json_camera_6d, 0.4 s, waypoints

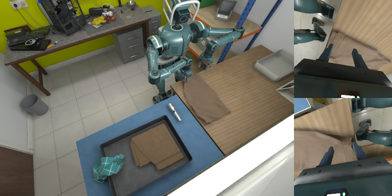R 338 -175 1220, 16 54 83, -39 -73 55, 60. L 493 -266 1213, -2 65 76, 65 58 -49, 61. Base. Camera 1021, -4 -54 -84
{"right": {"position": [0.338, -0.175, 1.220], "rotation": [-0.905, 0.415, -0.094, -0.394, -0.733, 0.554], "gripper": 0.060}, "left": {"position": [0.493, -0.266, 1.213], "rotation": [0.760, -0.479, 0.439, 0.649, 0.585, -0.487], "gripper": 0.061}, "base": [0.000, 0.000, 0.000]}

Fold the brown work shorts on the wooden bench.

{"right": {"position": [0.340, -0.207, 1.240], "rotation": [-0.879, 0.466, -0.097, -0.436, -0.706, 0.558], "gripper": 0.055}, "left": {"position": [0.473, -0.261, 1.263], "rotation": [0.894, -0.313, 0.320, 0.445, 0.698, -0.561], "gripper": 0.055}, "base": [0.000, 0.000, 0.000]}
